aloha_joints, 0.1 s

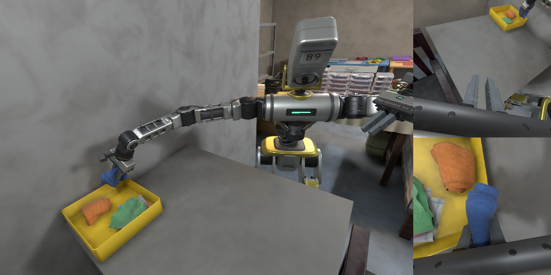R joints 81 76 -79 48 58 -74 -5, 388 -774 124, 2 -55 -84, -33 -79 51, 20. L joints 116 74 -80 125 126 -64 -10, 354 142 347, 29 -71 -64, -92 -38 0, 14. Torso joints 337. Base. Camera 982 -187 637, -86 -23 -45, -22 97 -8
[2.020, 1.284, -1.390, 2.184, 2.201, -1.113, -0.168, 0.13, 1.408, 1.328, -1.376, 0.838, 1.005, -1.292, -0.091, 0.19, 0.337, 0.000, 0.000, 0.000]

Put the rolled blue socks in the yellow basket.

[2.020, 1.284, -1.389, 2.184, 2.202, -1.114, -0.168, 0.13, 1.396, 1.278, -1.389, 0.772, 0.961, -1.282, -0.042, 0.17, 0.337, 0.000, 0.000, 0.000]
